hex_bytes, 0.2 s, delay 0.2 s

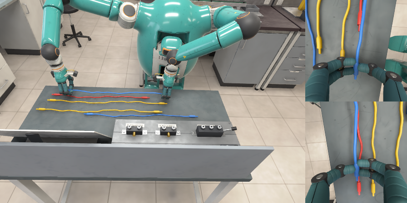R -402 674 719, 12 99 1, -1 1 -100, 3, tips 0 -10 128, 12 10 130, -12 12 130. L 94 673 715, -10 99 0, -2 0 100, 3, tips 0 11 128, 12 -8 130, -12 -10 130. Base. Camera 704, 3 71 70, 100 -5 0

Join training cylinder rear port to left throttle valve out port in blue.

95D90476E7C29AF878FFF8008008008008008008008008007A86186F28129997CFFFF800800800800800800800800800800800800
